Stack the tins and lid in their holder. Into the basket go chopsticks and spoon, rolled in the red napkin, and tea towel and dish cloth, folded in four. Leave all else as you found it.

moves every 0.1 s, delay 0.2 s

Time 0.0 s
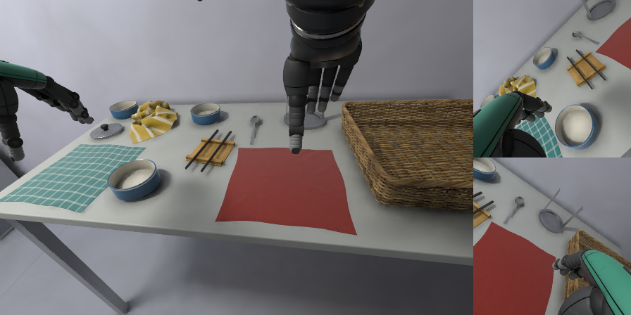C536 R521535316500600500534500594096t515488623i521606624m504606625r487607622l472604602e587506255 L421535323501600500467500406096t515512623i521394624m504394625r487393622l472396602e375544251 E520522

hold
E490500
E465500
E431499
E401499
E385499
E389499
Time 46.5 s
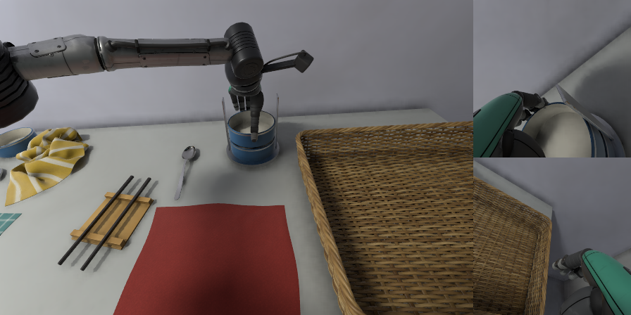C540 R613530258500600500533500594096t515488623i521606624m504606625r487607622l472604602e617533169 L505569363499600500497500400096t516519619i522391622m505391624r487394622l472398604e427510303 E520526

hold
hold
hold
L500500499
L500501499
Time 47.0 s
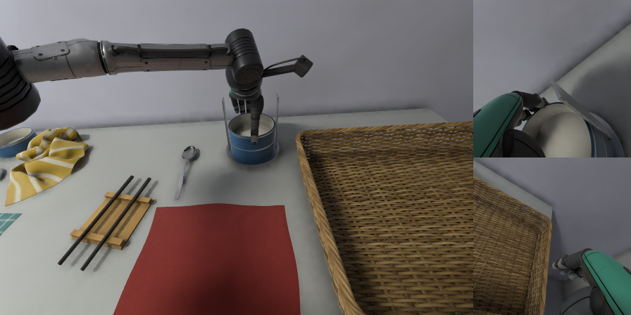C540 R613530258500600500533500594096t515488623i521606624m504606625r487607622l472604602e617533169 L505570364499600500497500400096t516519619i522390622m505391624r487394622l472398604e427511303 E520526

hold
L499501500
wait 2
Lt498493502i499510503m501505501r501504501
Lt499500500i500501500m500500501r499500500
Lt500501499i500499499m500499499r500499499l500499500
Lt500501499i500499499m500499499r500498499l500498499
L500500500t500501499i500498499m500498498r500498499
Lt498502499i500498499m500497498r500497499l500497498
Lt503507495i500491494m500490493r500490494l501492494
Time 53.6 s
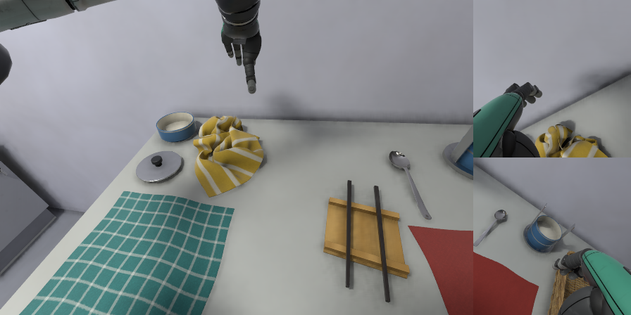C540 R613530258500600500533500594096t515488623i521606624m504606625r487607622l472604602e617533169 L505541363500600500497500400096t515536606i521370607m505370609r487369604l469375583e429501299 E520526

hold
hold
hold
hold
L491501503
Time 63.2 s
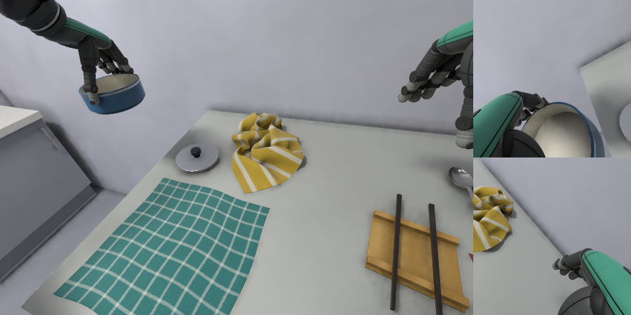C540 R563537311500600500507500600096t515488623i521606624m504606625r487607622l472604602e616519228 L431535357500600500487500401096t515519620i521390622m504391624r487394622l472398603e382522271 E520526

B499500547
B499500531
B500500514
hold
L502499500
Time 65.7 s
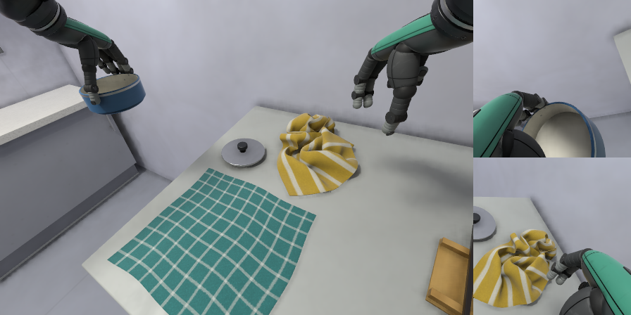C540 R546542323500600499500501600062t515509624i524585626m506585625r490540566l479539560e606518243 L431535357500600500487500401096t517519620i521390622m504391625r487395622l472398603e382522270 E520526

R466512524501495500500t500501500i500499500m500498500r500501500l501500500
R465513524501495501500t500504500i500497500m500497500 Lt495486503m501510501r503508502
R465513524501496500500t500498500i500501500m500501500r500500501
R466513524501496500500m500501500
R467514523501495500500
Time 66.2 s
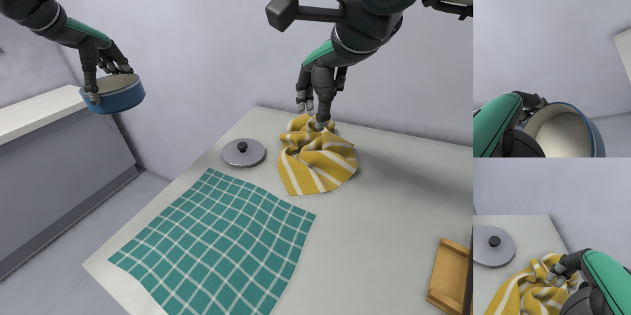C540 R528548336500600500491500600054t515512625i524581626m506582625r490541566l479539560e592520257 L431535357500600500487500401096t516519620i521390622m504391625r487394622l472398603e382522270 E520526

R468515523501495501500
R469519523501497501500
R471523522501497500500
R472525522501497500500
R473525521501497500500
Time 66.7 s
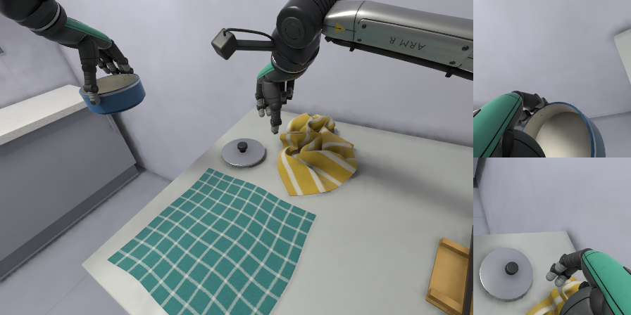C540 R511558349500600499484501599057t515511625i524582626m506583625r490540566l479539560e576523267 L431535357500600500487500401096t516519620i521390622m504391625r487394622l472398603e382522270 E520526

R475523518
R479520516501498501500 Lt494485503i498519505
R485516512
R490511508501499500500
R496505504
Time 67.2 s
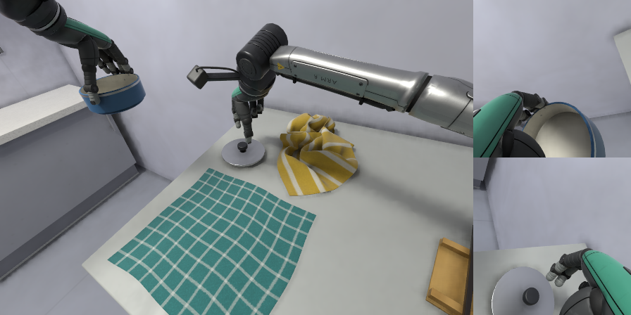C540 R498570358500600499480501598057t515511625i524582626m506583625r490540566l479539560e560529271 L431535357500600500487500401096t515519620i521390622m504391625r487394622l472398603e382522270 E520526

hold
hold
R500499500
hold
hold
hold
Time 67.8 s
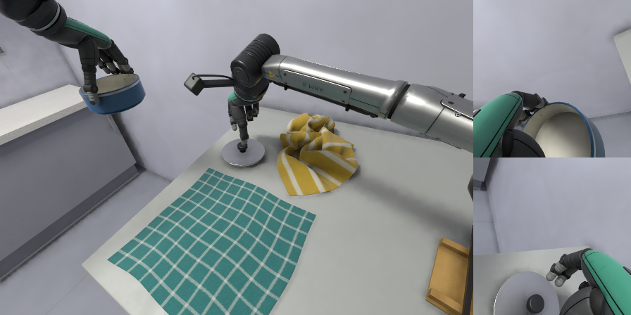C540 R497571359500600500479500598057t515511625i524582626m506583625r490540566l479539560e558529272 L431535357500600500487500401096t515519620i521390622m504391624r487394622l472398603e382522271 E520526

hold
hold
R500499499
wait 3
R500503500 Lt496486503i498520505m501511501
R500507500
R500512500
R500515501
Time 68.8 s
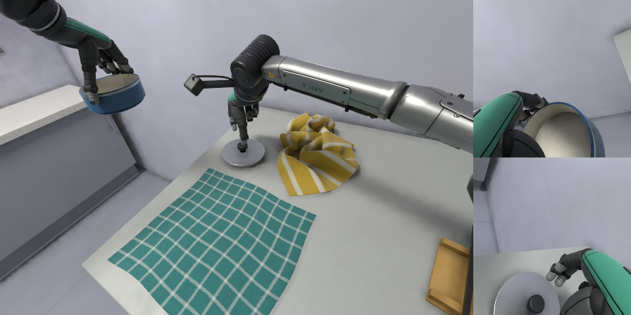C540 R497572359500600500479500598057t515511625i524582626m506583625r490540566l479539560e558530272 L431535357500600500487500401096t515519620i521390622m504391624r487394622l472398603e382522271 E520526

R500517501
R500516501
R499512501
R500507500
R500503499
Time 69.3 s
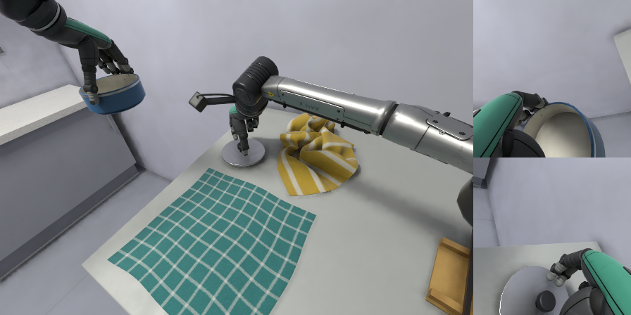C540 R497581360500600500479500598057t515511625i524582626m506583625r490540566l479539560e558534272 L431535357500600500487500401096t515519620i521390622m504391624r487394622l472398603e382522270 E520526

hold
hold
Rt500505500i500495500m500495500 Lt497485503i497519505
hold
Ri500495500m500495500
Rt500504500i500495500m500495500
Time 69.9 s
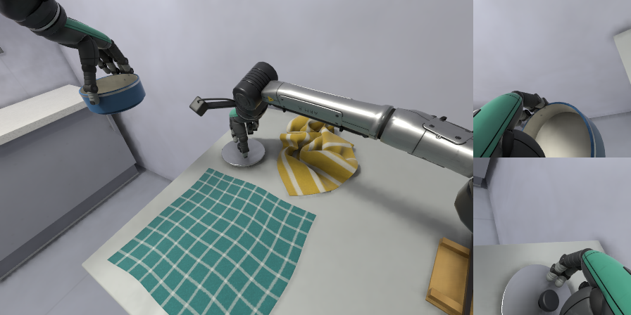C540 R497581360500600500479500598050t515514625i524579626m506579625r490540566l479539560e558534272 L431535357500600500487500401096t515519620i521390622m504391624r487394622l472398603e382522270 E520526

Rt500504500i500495500m500495500
Rt500504500i500494500m500495500
Rt500504500i500494500m500495500
Rt500504500i500494500m500495500
Rt500504500i500494500m500495500
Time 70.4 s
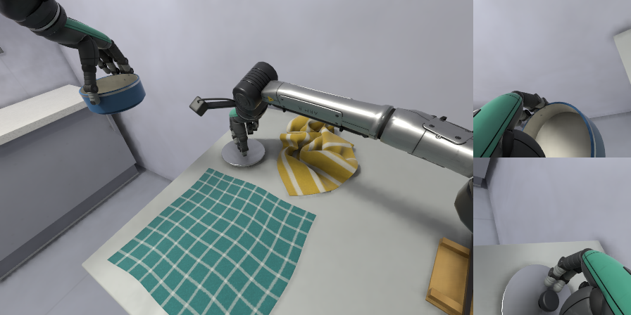C540 R497581360500600500479500598037t515519625i524571626m506572625r490540566l479539560e558534272 L431535357500600500487500401096t516519620i521390622m504391624r487394622l472398603e382522270 E520526

Rt500505500i500494500m500495500
Rt500505500i500494500m500495500
Rt499505500i500494500m500494500
Rt499505500i500494500m500494500
Rt500501500m500499500
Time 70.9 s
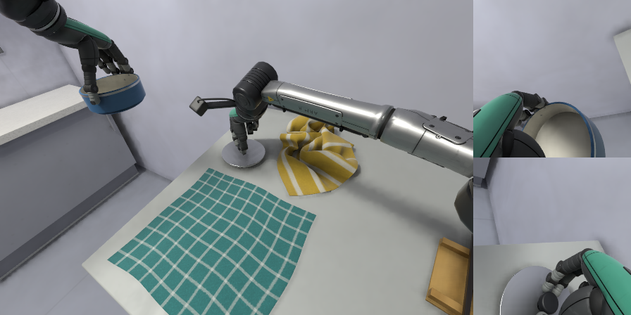C540 R497581360500600500479500598023t515526625i524562626m506565626r490540566l479539560e558534272 L431535357500600500487500401096t516519620i521390622m504391624r487394622l472398603e382522270 E520526

Rt501509498i499496498m500497498r500500499l500500499
R500500500t502517495i498494497m500493496r500500497l500500497
Rt502519494i498493497m499492496
Rt501515496i499494498m499493498r500500497
Ri499493498r500500497l501500497
Rt501513497
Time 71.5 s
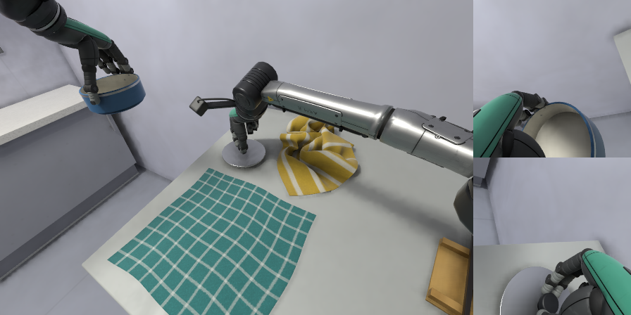C540 R497582360500600500479500598019t516528624i524560625m506563625r490540563l479539557e558534272 L431535357500600500487500401096t516519620i521390622m504391624r487394622l472398603e382522270 E520526

Rt501513496m500493497r500500497
Rr500500497l500500498
hold
Ri499494498r499501497l500500498
hold
R500498499
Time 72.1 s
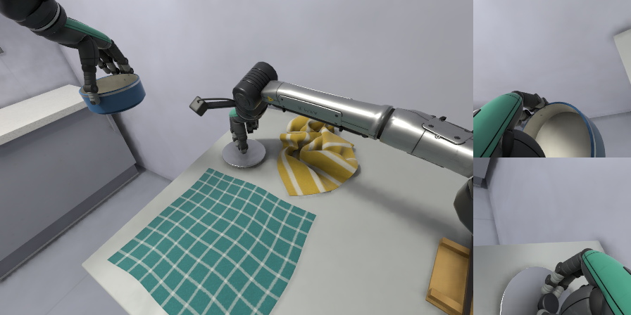C540 R497581360500600500479500598019t515528624i524559625m506563625r490540558l479539553e558534272 L431535357500600500487500401096t516519620i521390622m504391624r487394622l472398603e382522270 E520526

R500495499r500501499l500501499
R500492499
R501488499
R501486498r500502499l500501499
R500485498t501515496m500493497
R500488499t501517495i498493497m500492496
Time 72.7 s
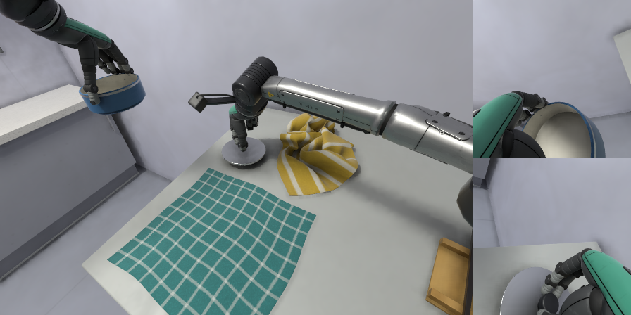C540 R497578360500600500479500598019t515528624i524559625m506563625r490542557l478540551e559532272 L431535357500600500487500401096t516519620i521390622m504391624r487394622l472398603e382522270 E520526

R500491499t501518495i498492497m500491496l500501500
R501495499t501519494i498491497m500490496
R501497500
hold
hold
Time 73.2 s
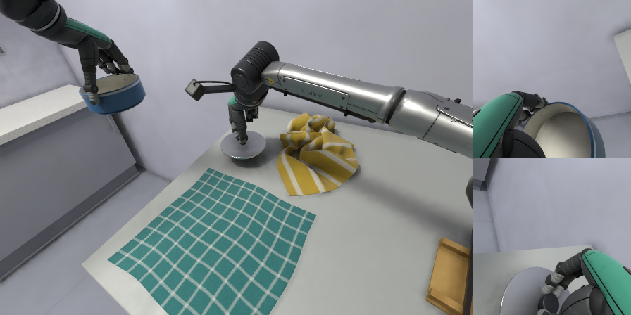C540 R497574359500600500479500598018t515528624i523559625m506563625r490543556l478542551e559530272 L431535357500600500487500401096t516519620i521390622m504391624r487394622l472398603e382522270 E520526

hold
R502491497
R504481494
R508471491
R510467489e513479496
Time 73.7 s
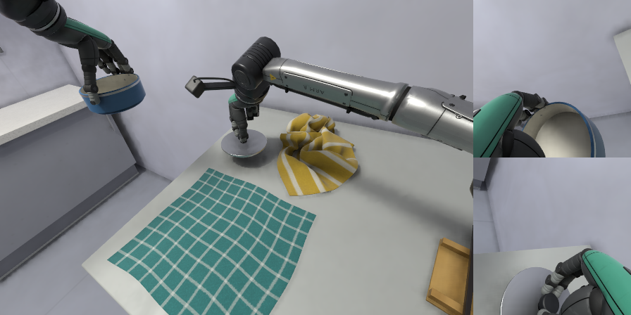C540 R498570358500600500479500598018t515528624i523559625m506563625r490543556l478542551e560528271 L431535357500600500487500401096t516519620i521390622m504391624r487394622l472398603e382522270 E520526

R516469486500502500500
R522474482499503500500
R527478480499504500500
R530479479500504500500
R532481478500505500500
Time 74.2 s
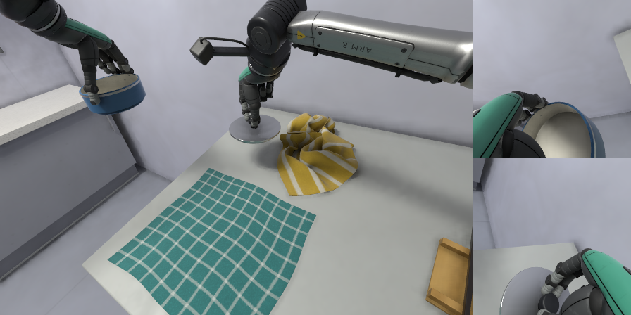C540 R507555350500600500483500599018t515528624i523559625m506563625r490543556l478542551e572520267 L431535357500600500487500401096t516519620i521390622m504391624r487394622l472398603e382522270 E520526

R534482477499505500500
R535483476499504500500
R535483476499504500500
R536484476499505500500
R536485476499505500500
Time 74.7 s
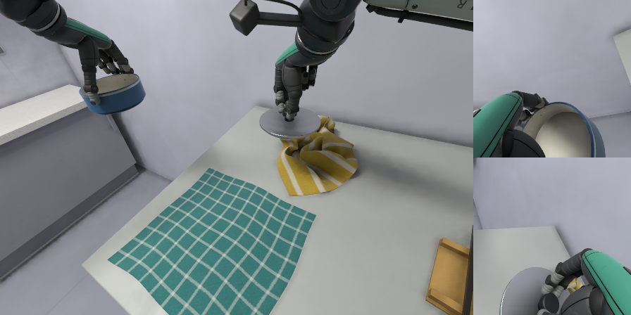C540 R525546338500600501491499600018t515528624i523559625m506563625r490543556l478542551e590516258 L431535357500600500487500401096t516519620i521390622m504391624r487394622l472398603e382522270 E520526

R536486475499504500500
R535487476499504500500
R535490476499504499500
R535491476499503499500
R536493476499503500500
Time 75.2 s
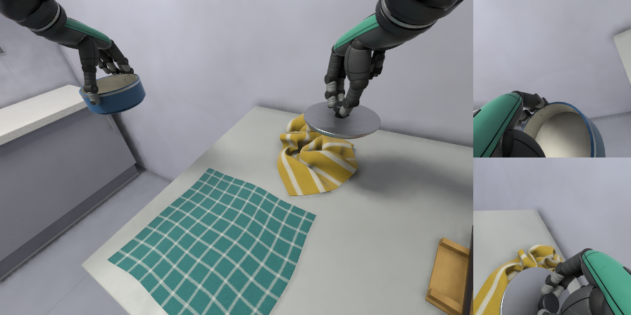C540 R544539325500600501499499600018t515528624i523559625m506563625r490543556l478542551e604515245 L431535357500600500487500401096t516519620i521390622m504391624r487394622l472398603e382522270 E520526

R536493476500503500500
R536494476500503500500
R535494476499502500500
R531495479499502500500
R527496483499502500500
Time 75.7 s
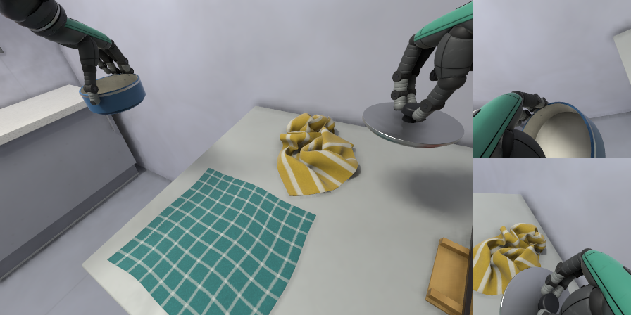C540 R563536312500600501504499600018t515528624i523559625m506563625r490543556l478542551e615518228 L431535357500600500487500401096t516519620i521390622m504391624r487394622l472398603e382522271 E520526

R520497487499502500500 Li498520505m500512502r502508501
R514498490
R507499494
hold
R500499500
